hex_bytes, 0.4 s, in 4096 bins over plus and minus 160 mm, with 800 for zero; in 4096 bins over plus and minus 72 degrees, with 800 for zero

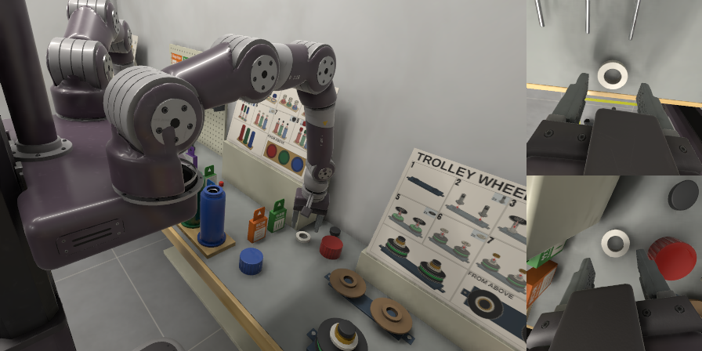R 186 527 717, 2 99 17, 99 1 -16, 60. L -458 544 1058, 0 100 -1, 64 -1 -77, 68. Base. Camera 598, 5 46 89, 99 -10 0

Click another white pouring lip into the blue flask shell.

8498098948038137EF5D47F97FD7FF80080080045C800800800
